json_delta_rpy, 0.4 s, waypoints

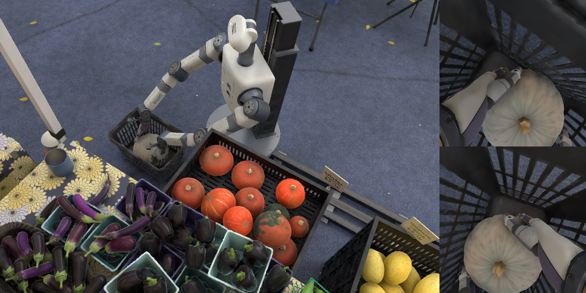R 576 -167 119, -11 76 -64, 37 -57 -73, 34, tips 69 87 86, 32 132 107, 6 140 114, -21 132 109, -46 111 95. L 554 -92 109, 38 -66 -65, 7 -68 73, 33, tips 68 -88 86, 32 -131 108, 6 -142 114, -21 -132 110, -46 -112 95. Base. Camera 604 1120 2006, -21 -50 -84, -95 31 5

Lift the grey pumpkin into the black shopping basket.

{"right": {"position": {"x": -5.1, "y": 22.8, "z": -6.0}, "rotation": {"roll": 2.2, "pitch": 0.6, "yaw": 1.2}, "grip": 0.19, "thumb": {"thumb_x": -0.6, "thumb_y": -0.2, "thumb_z": 0.1}, "index": {"index_x": -4.8, "index_y": -27.9, "index_z": 14.9}, "middle": {"middle_x": 1.1, "middle_y": -11.3, "middle_z": 7.7}, "ring": {"ring_x": -0.2, "ring_y": 0.5, "ring_z": 0.4}, "little": {"little_x": -0.1, "little_y": 0.0, "little_z": 0.0}}, "left": {"position": {"x": 5.1, "y": -22.8, "z": 4.0}, "rotation": {"roll": -2.2, "pitch": -0.9, "yaw": -0.1}, "grip": 0.19, "thumb": {"thumb_x": -0.1, "thumb_y": 0.0, "thumb_z": 0.1}, "index": {"index_x": -1.9, "index_y": 10.7, "index_z": 6.9}, "middle": {"middle_x": 0.1, "middle_y": 1.1, "middle_z": 1.0}, "ring": {"ring_x": 3.6, "ring_y": 9.0, "ring_z": 6.4}, "little": {"little_x": 5.1, "little_y": 10.6, "little_z": 7.6}}}
